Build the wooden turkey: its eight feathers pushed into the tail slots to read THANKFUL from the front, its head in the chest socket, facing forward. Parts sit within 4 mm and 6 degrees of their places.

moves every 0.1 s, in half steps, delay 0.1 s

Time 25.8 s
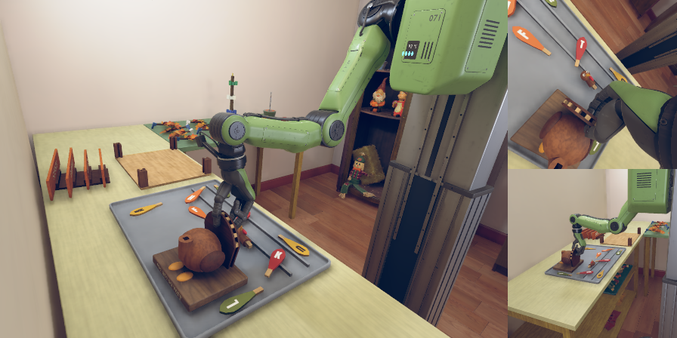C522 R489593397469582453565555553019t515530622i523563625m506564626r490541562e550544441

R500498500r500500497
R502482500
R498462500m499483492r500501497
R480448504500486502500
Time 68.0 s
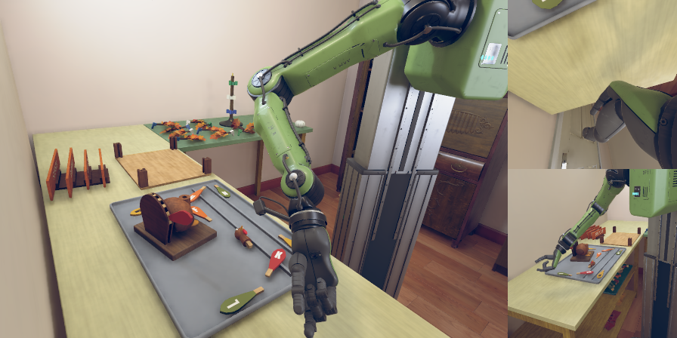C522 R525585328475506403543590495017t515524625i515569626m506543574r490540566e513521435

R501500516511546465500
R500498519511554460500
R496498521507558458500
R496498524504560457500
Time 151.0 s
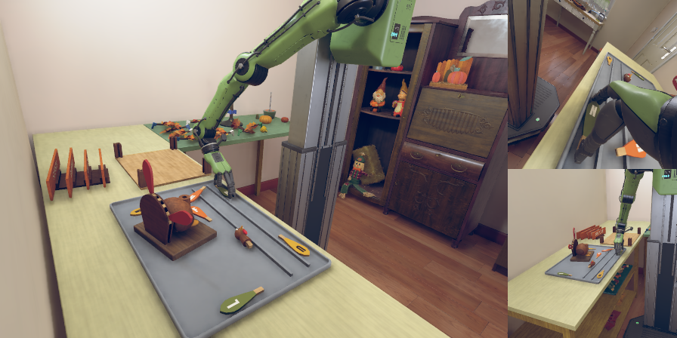C522 R480619495506600502556498417096t515489623i524605625m507606625r490540566e500514498

R491492491519498509500i500496502m499496501r500500497
R490490493521496515500t500504502i500499501m499497501r500500497
R488494497517500513500r500500497
R486496505513504509500t500495499i500504499m498499500r500500503
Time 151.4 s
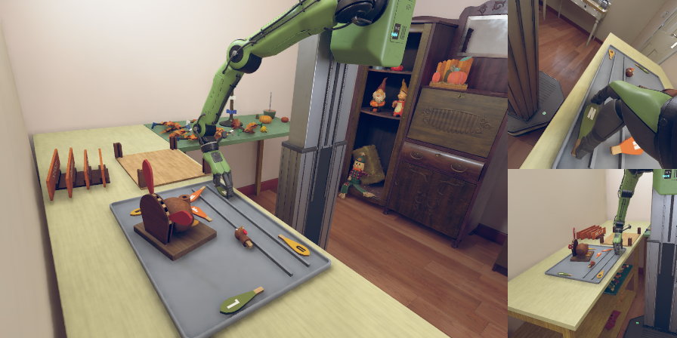C522 R479617494499599514557512418095t515493624i524601626m508606625r490540563e493502500

R485498513510506507500
R485500521508508506500m497497501r500500503
R483500523506508504500m497495502
R485500521506506504500m498492502
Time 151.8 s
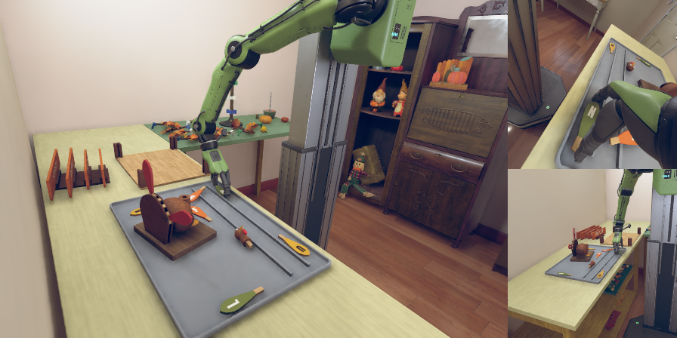C522 R476616498497598518553516417096t515490624i524604625m507611623r490540566e493502501

R489500517506504504500m498489503
Rm499488503
R496500506506502504500m499487503
Rm499486503
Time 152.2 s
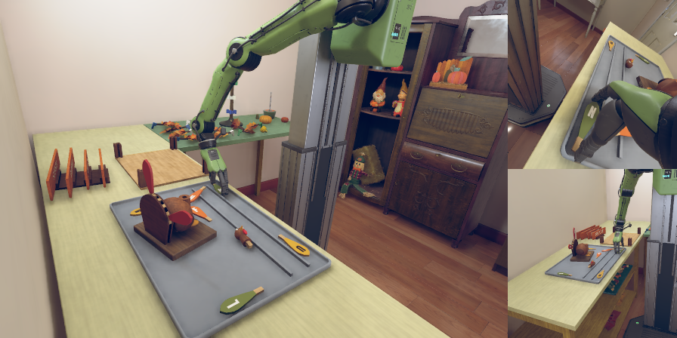C522 R475616499497598518552517416096t515489623i524604625m506610624r490540566e493502501

Rm499486503
Rm499485503
Rm499484503
Rm499483503
R500498504506502504500m499483503
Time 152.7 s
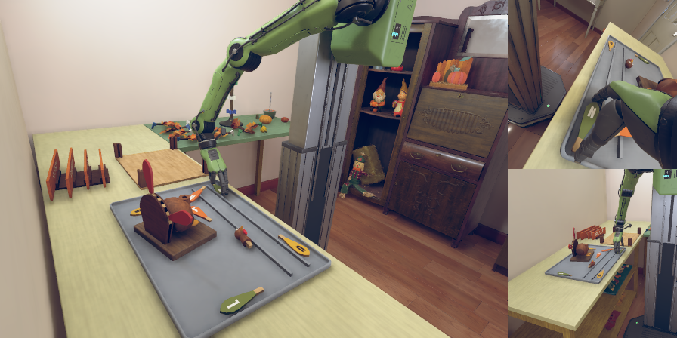C522 R475616499497598518552517416096t515489623i524604625m506608624r490540566e494503501

R502496498504500500500m499484503
R502494496m499486503
R502494498504500500500m500492502
Rm500497501
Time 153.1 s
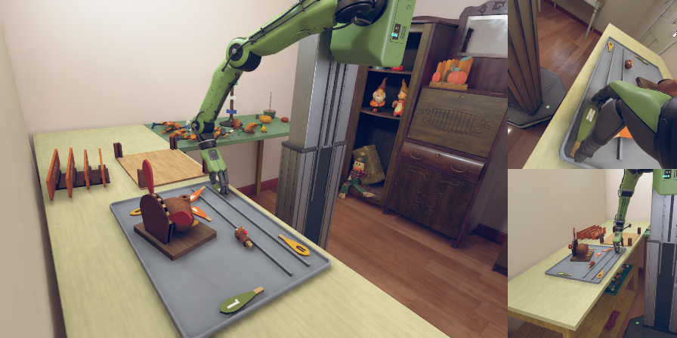C522 R475616498498598518552516416096t515489623i524604625m505595627r490540566e493502501

Rm500499501
hold
R500494502m501501500
R500482500m501502499e498478500
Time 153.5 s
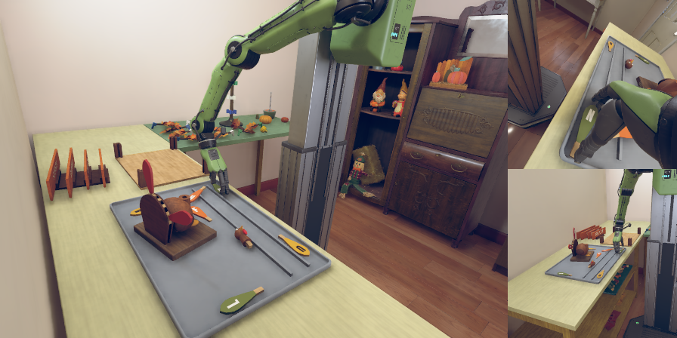C522 R475615499498598519552517416096t515489623i524604625m505597628r490540566e492501501

R500464500m501503499e498462500
R502450500m500506498e498450500
R502448500m500506498e498448500
R502456500e500456500
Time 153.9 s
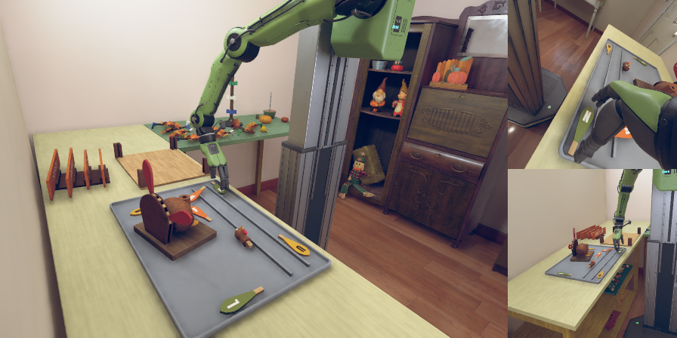C522 R475609499498598520552518416096t515489623i524604625m506600626r490540566e492494501

R502472498e504472500
hold
R500498500
hold
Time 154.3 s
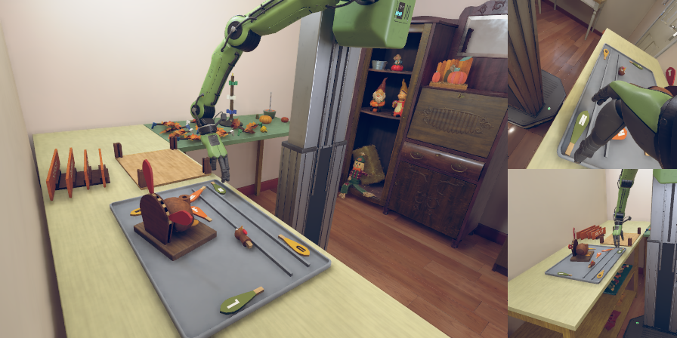C522 R475602498498598519552517416096t515489623i524604625m506604625r490540566e492488501

hold
hold
B500500498
B500500487
B500500470
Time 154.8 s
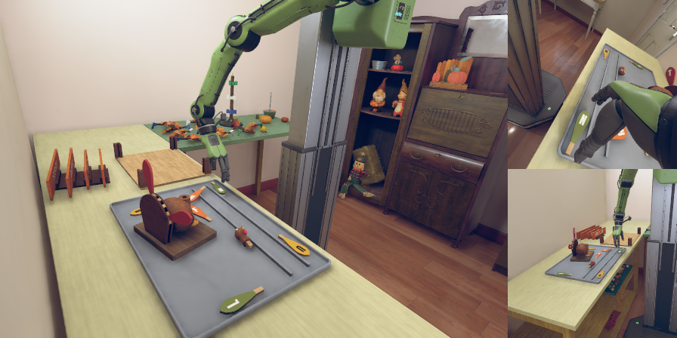C522 R475602499498598519551517416096t515489623i524604625m506604625r490540566e492488502

B500500452
R498500504 B500500441
R501500504500502500500 B500500435
B500500436
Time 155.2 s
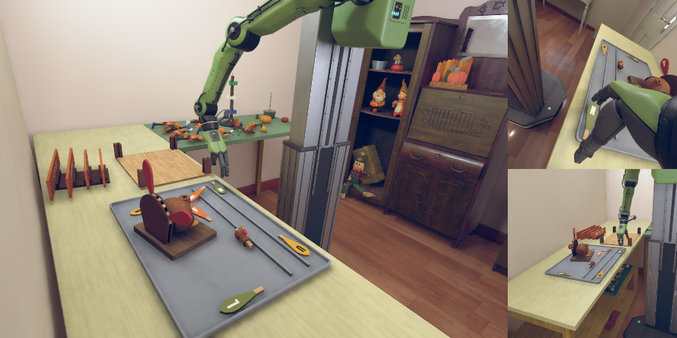C522 R475602515501598520539518409096t515489623i524604625m506604625r490540566e493487517

B500500445
R500500500 B500500459
B500500476
R501500497
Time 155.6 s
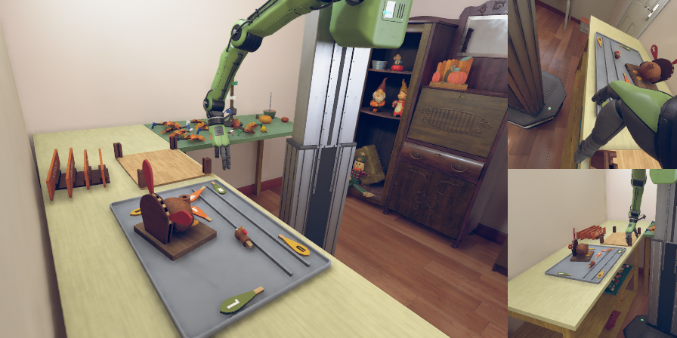C522 R478602532504598519524518405096t515489623i524604625m506604625r490540566e495488529

R500500496
hold
hold
hold
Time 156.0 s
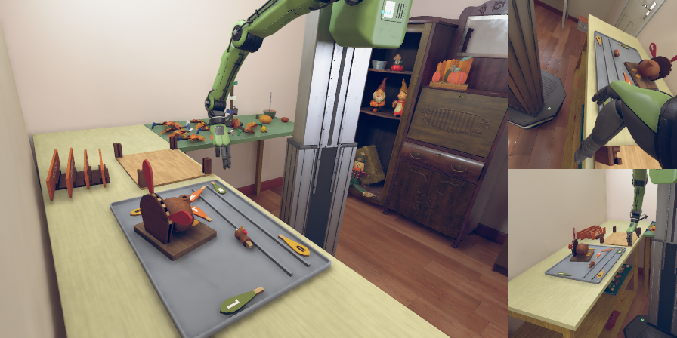C522 R478602532504598519524518404096t515489623i524604625m506604625r490540566e495488529

R499510487496500501500
R497520471493496503500
R498524443493490505500
R496518422494482507500
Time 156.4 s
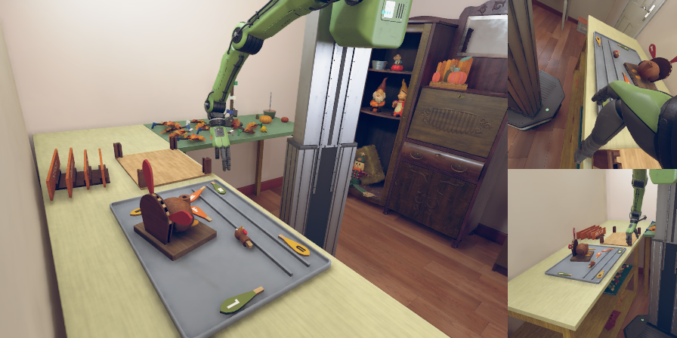C522 R478605529504599517525515404096t515489623i524604625m506604625r490540566e496490528

R495510403493474509500
R493504398491470510500
R496506405491474510500
R502512420493482509500
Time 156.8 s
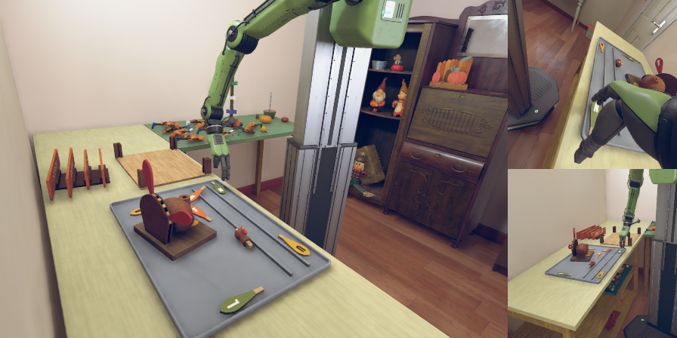C522 R476607507494599510542512410096t515489623i524604625m506604625r490540566e489489521

R506524455498498507500
R509532484502510506500
R507524502503510503500
hold
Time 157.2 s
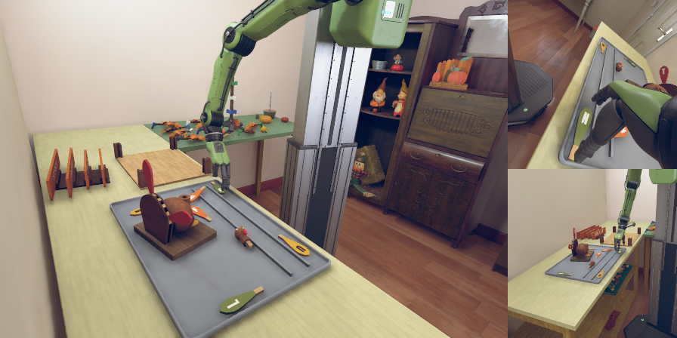C522 R477612498489599510542513410096t515489623i524604625m506604625r490540566e490493519

hold
hold
hold
hold
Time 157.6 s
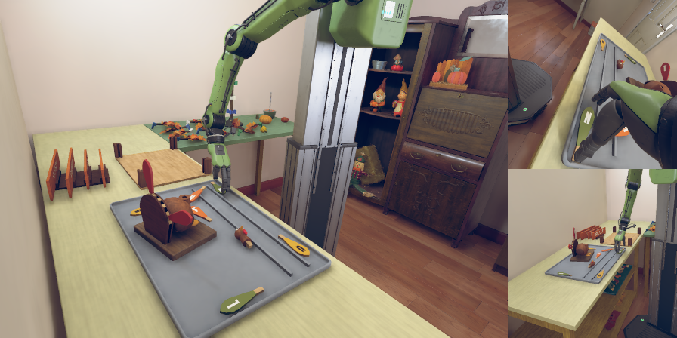C522 R477613499489599510541514410096t515489623i524604625m506604625r490540566e490493519

hold
hold
R498500501500500500500
hold
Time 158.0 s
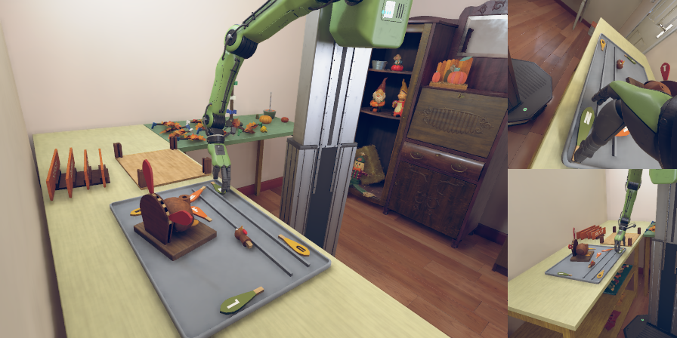C522 R477613499489599510541514410096t515489623i524604625m506604625r490540566e490493519

hold
hold
R498512511496502501500
R495522521494502502500
R498522516496504501500
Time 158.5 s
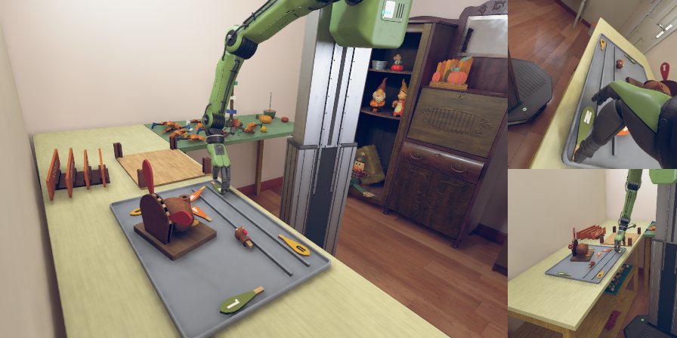C522 R476614500488599509540512409096t515489623i524604625m506604625r490540566e493497519

R500514506498504501500
R501508504500504500500
R498504505
R497500508
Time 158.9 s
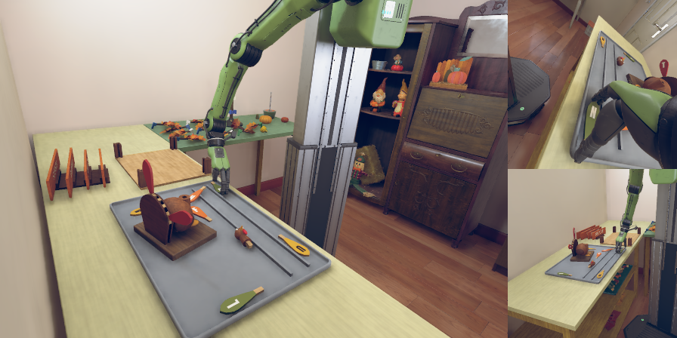C522 R476617502488599507538511408096t515489623i524605625m506605625r490540566e495499518

R497500508m500499501
R497500508
R498500505503502501500i499497501
Rm501496501
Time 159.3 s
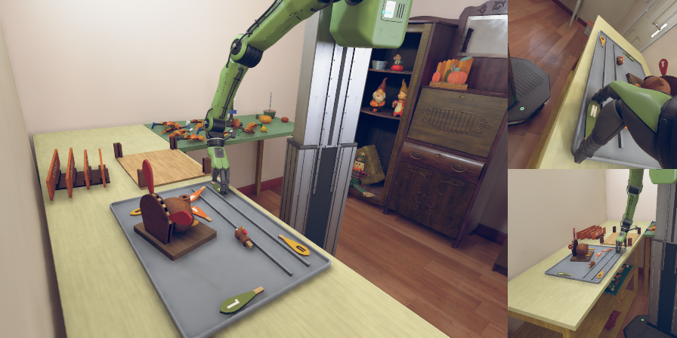C522 R476617502488599507538511408096t515489623i524607624m506607625r490540566e495500518

Ri499496501m501495501
R497500503503500501500
R497496503508500503500i499496501m500495501
R497490503513500506500i499495502m500494501
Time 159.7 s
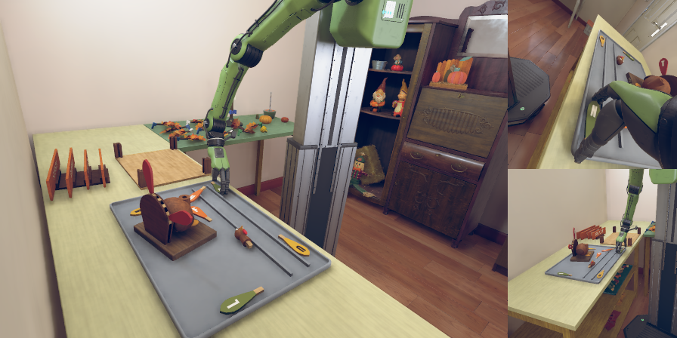C522 R476617502488599508537512408096t515489623i524606624m507607625r490540566e494499518

R497486503515500507500
R496480501516498509500i498494502
R493474498521492516500m500494501
R490470497523488521500
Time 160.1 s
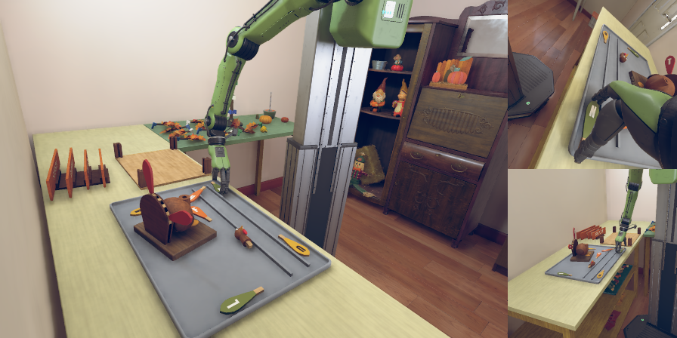C522 R476614502483597518538523410096t515489623i524605624m506606625r490540566e489490520

R483474496518500514500i499494502m501494501
R477482496513516506500
R473490495510528503500i498493502
R470496494508534503500m500501500
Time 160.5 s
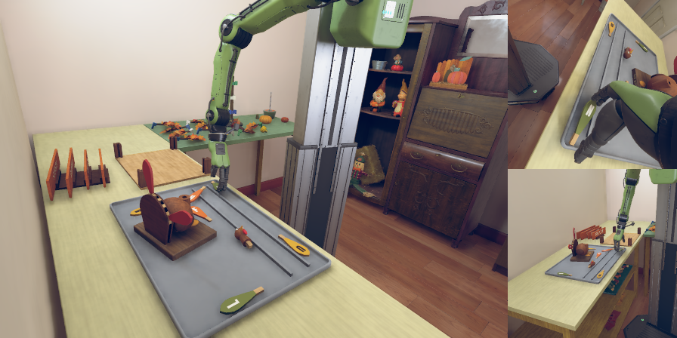C522 R473609500477593529533536412096t515489623i526605625m507600626r490540566e484485518

R474500495509532507500i495493502m499504499
R477504496511526511500
R485504501507516508500i495493502
Rm500501500
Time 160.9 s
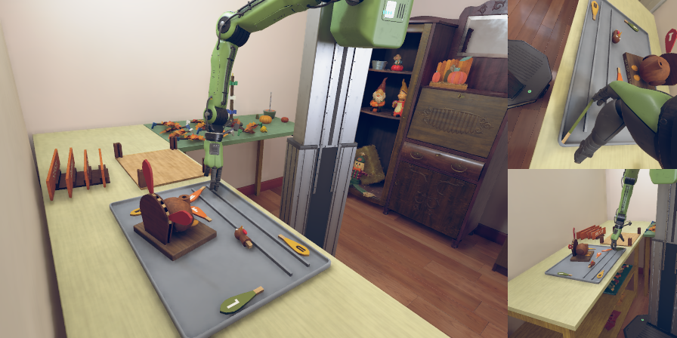C522 R469609498481591538514541410096t515489623i522602625m506604625r490540566e483484516

R500498506503502503500i500496501
hold
Ri501497501
Ri501496501
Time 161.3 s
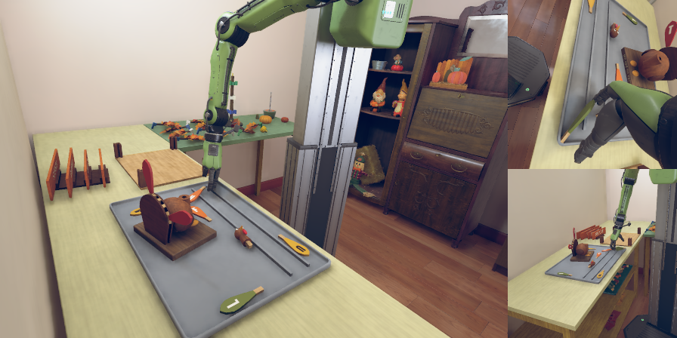C522 R469609498480590539511542410096t515489623i521603625m506604625r490540566e483484516

Ri502497501
hold
Ri502497501
R501498504i501497500
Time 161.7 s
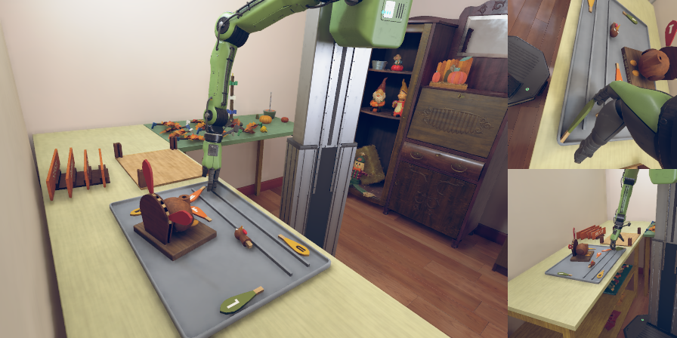C522 R469609498480590539511542410096t515489623i523603625m506604625r490540566e483484516

hold
Ri500497501
Ri500496501
R500498504499500498500i500494502
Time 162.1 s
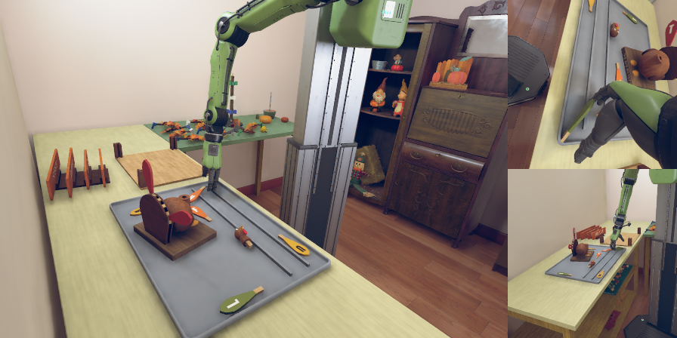C522 R469609499480590539511542410096t515489623i524603625m506604625r490540566e483484516

R496498506495500491500i500493502
R492502507491502488500i500493502
R488500509491508488500i500492502
R486498509495514491500i500492502
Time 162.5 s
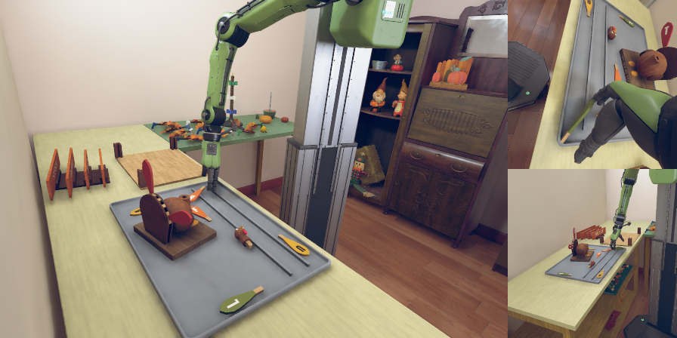C522 R468609499486593535513537408096t515489623i524601626m506604625r490540566e483485516

R486496509498518494500i500491502
R486496509500520496500
R488496509501518497500
R490496508502514499500i500491502
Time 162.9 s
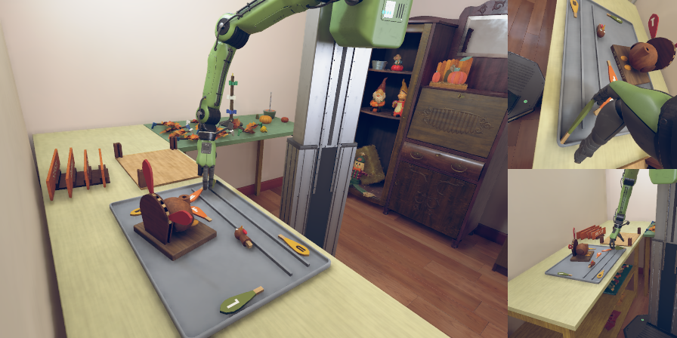C522 R466609499494594534504535406096t515489623i524600626m506604625r490540566e483485515

R494496507502510499500
R497498508503506501500i499491502
hold
hold
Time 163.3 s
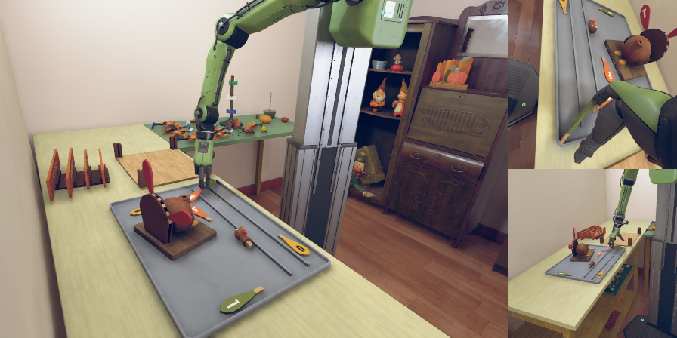C522 R465608500498593535497535407096t515489623i523599626m506604625r490540566e483485515

hold
R500498506500500500500
R500500504
R501500504i501492501
R503500503
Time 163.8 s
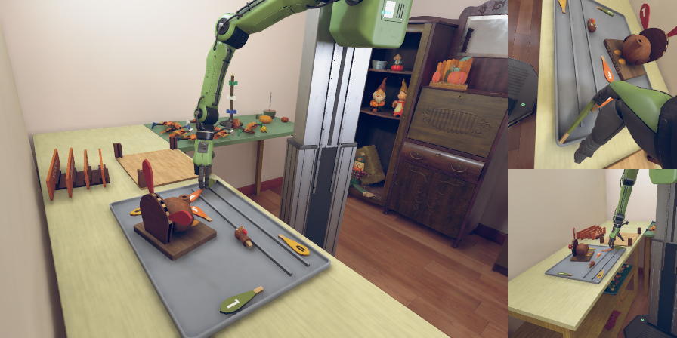C522 R465609499498594535496535406096t515489623i523598626m506604625r490540566e483486514

R501500504501498502500
R503500501
R502500499500498500500
R501498497500498500500i500494501
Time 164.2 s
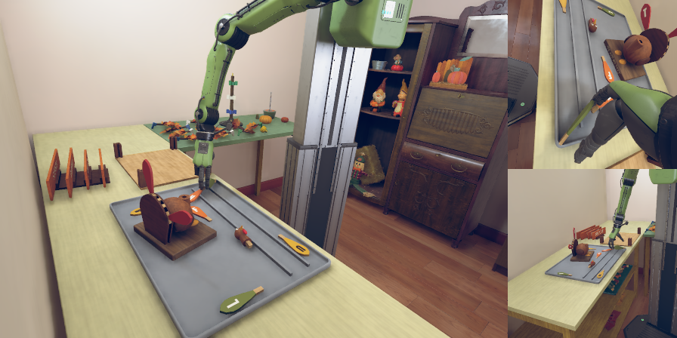C522 R465609499497594535497535406096t515489623i524596626m506604625r490540566e483486514

R500496496
R500494496
Ri499497501
hold
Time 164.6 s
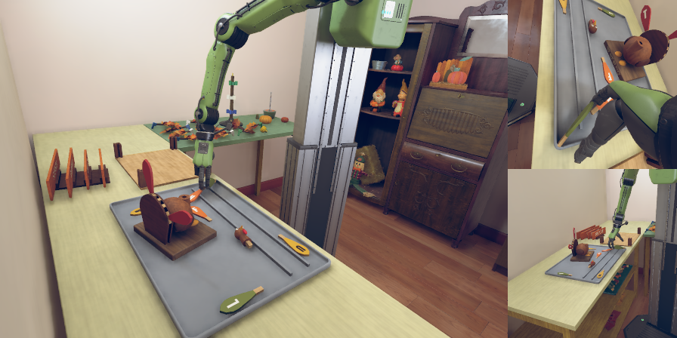C522 R465608498497594535497535406094t515489623i524591627m506604625r490540566e482485514

hold
R500500500t500499499i500499500m500502500
R500502500497498499500i500501500
R502502499i500503500
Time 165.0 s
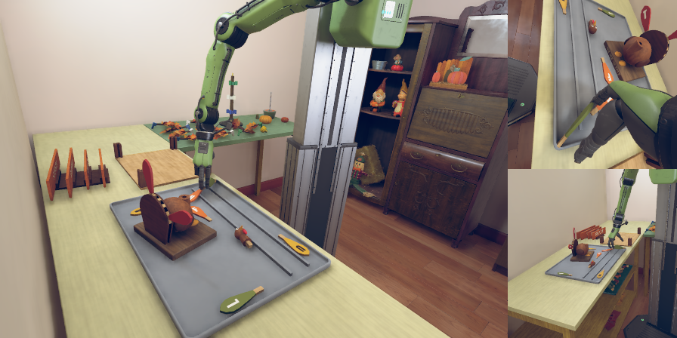C522 R465608498496594535498535406094t515489623i523591628m506605625r490540566e482486514

Rt500499500i501510498
R502500499i501511497
Ri501509497
R502500499
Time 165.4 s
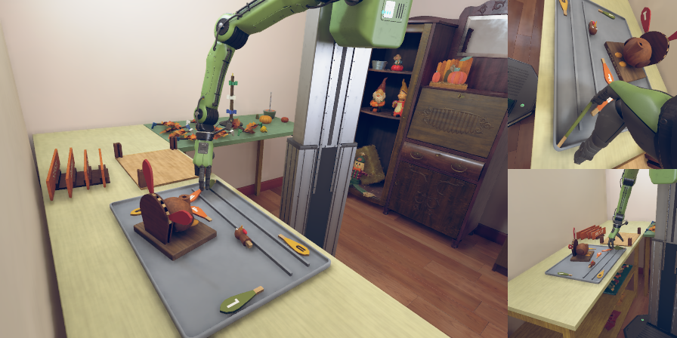C522 R465609498497594534499534406096t515488623i523599626m506606625r490540566e483486514

hold
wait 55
Ri500504499
hold
hold
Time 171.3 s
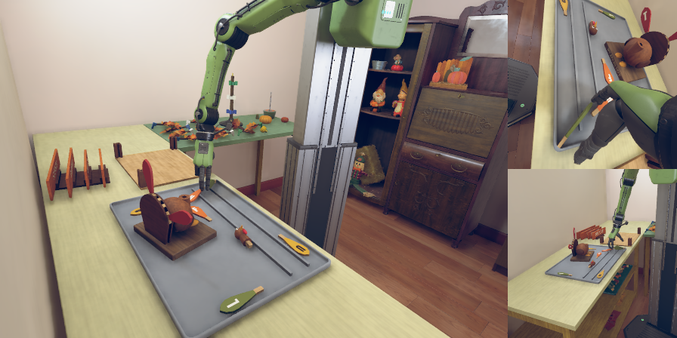C522 R465609498497594534499534406096t515488623i524603625m506606625r490540566e483486514

hold
hold
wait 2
R497492499495500493500t500506501i500495501m500498500
R495484498490496485500t500516501i500487501m500489500
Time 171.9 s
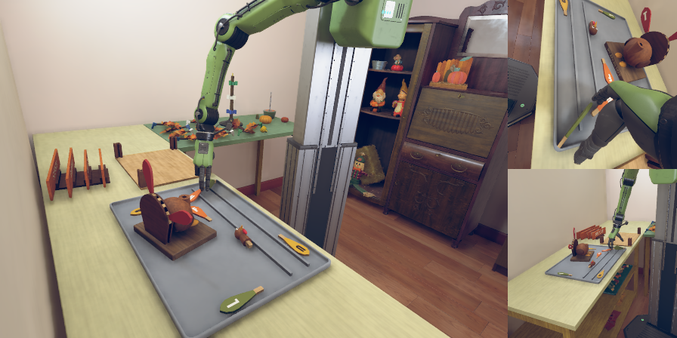C522 R465609498497594534499534406096t515488623i524605624m506606625r490540566e483486514

R490480497485494482500t500516501i500486501m500488500
R490484495483492483500t500513500i500489500m500488500
R492488497480488486500t500513500i500489500m500488500
R496490500477482490500t500515500i500489500m500488500
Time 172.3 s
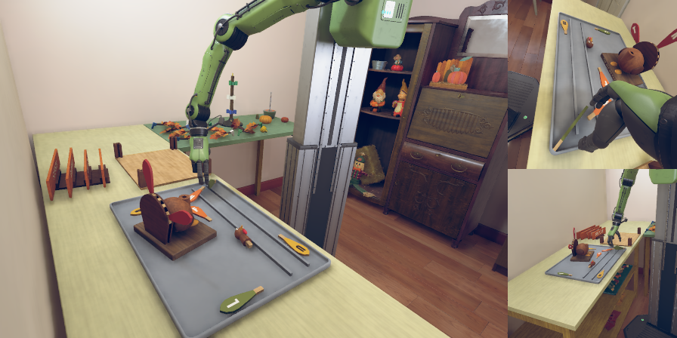C522 R463605496508597521509521403065t515509624i524587626m506590625r490540566e483488513

R500490500477476496500t500514500i500489500m500488500
R503490501477470502500t500511500i500488500m500488500
R505494507479468506500t500508500i500488500m500488500
R507496508480466510500t500501500i500494500m500490500
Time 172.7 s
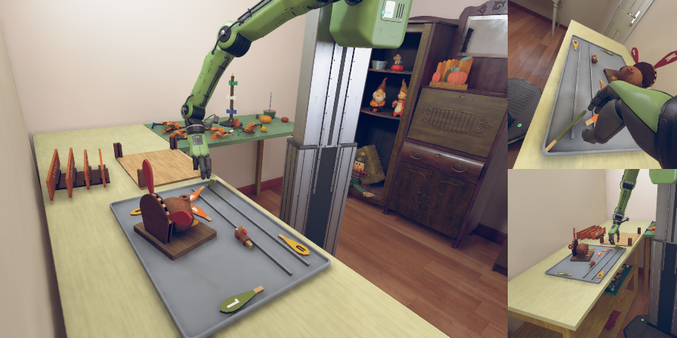C522 R463603496507599508527506404037t515523624i524573626m506576625r490540566e485491512

R508496510482466513500t500502500i500496500m500495500
R508496510482466515500i500497499m500499499
R510496509483466517500t500507499i500495499m500498499r500500498
R510498509485468516500t500501500i500499500m500499500r499500500
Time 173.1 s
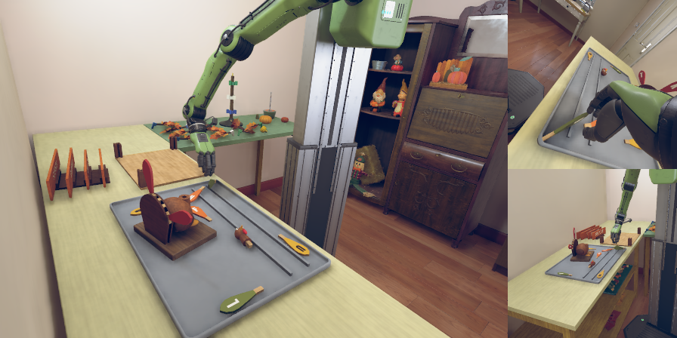C522 R464603498496600495550497413027t515526624i524567625m506569625r490540566e487494513

R511498511483468517500t500504499i500498500m500497500r500500499
R509496512484468519500t500498500i500502500m500500501r500500501
R511496511484468519500
R511496511484470519500
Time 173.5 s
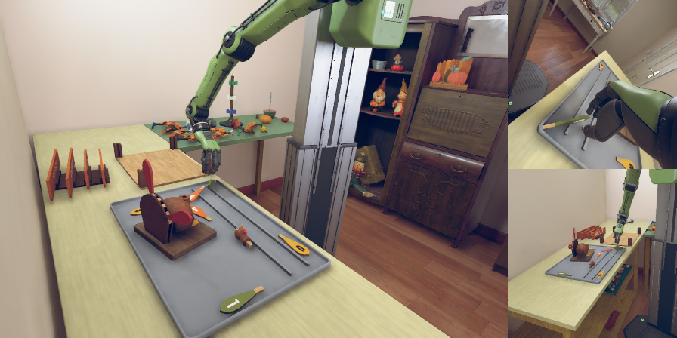C522 R466602499486597481570496428024t515528624i524566625m506567625r490540565e489495515

R511498511484470519500
R511496511483470522500
R511496511483470522500
R511498511485470523500
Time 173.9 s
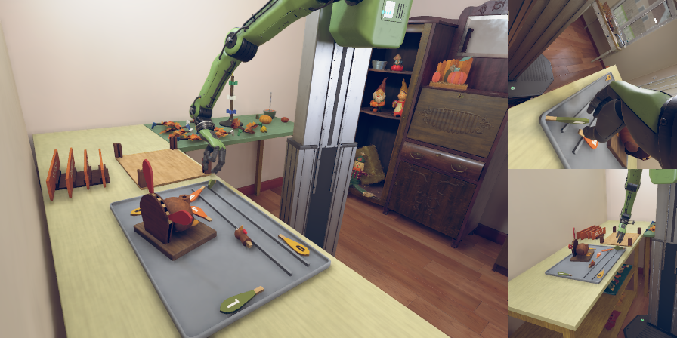C522 R468601501477590462586500448026t515527624i524567625m506568626r490540566e491496517

R510498509486470525500
R510498509488470524500
R509500507490470525500
R509502507497472527500
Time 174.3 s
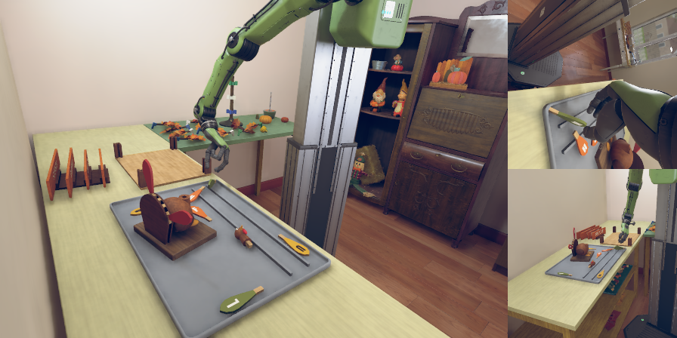C522 R470601502472582450593511466026t515527624i524567625m506568626r490540566e492495519

R507506502505478524500
R506510498512486521500
R504516494517496517500
R502520493516502513500
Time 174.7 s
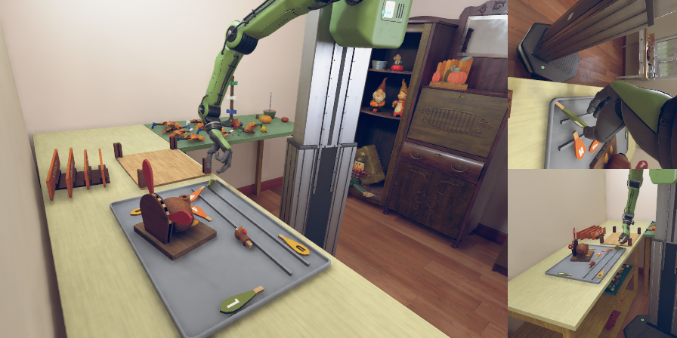C522 R471603503464580451593530480026t515527624i524567625m506568626r490540566e490488523

R500514494509502507500
hold
hold
hold
R499510496507504506500
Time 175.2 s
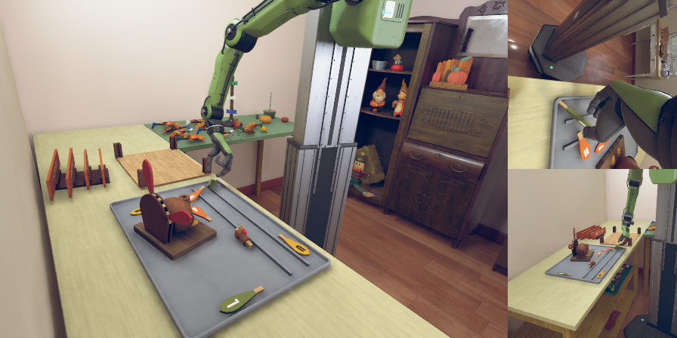C522 R471605502461580455592534480026t515527624i524567625m506568626r490540566e490488523

R499522492513506512500
R498528490509506514500
R499530492502506510500
R497528493
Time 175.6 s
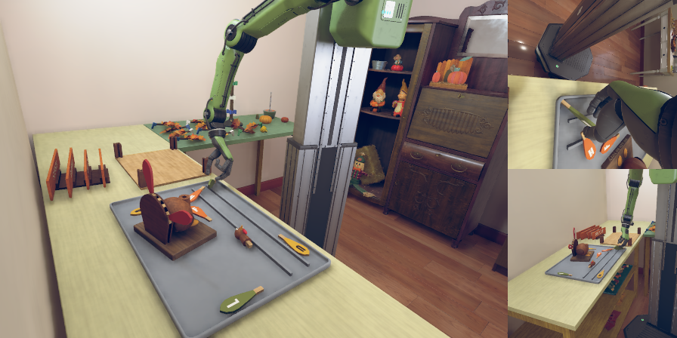C522 R470609501453579461589542480026t515527624i524567625m506568626r490540566e491491522

R498524494497504503500t500503500i500497500m500495499
R499516496t500504500i500496500
R499510498499500503500m500495500
R499506498t500503500i500496500m500496500
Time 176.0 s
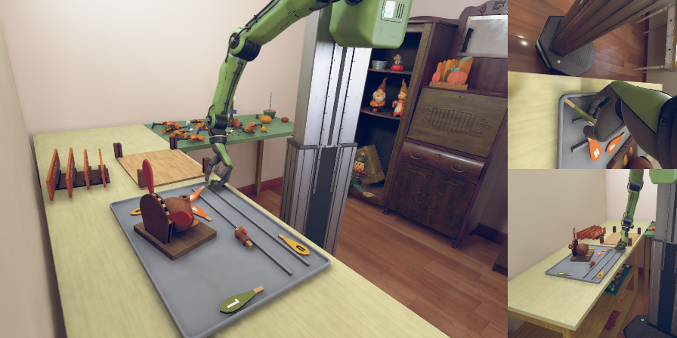C522 R469614499451578461587543477019t515530624i524564625m506563625r490540566e494496521

Rt500503500i500496500m500496500
Ri500496500m500495500
Rt500503500i500496500m500495500
Rt500503500i500496500m500495500
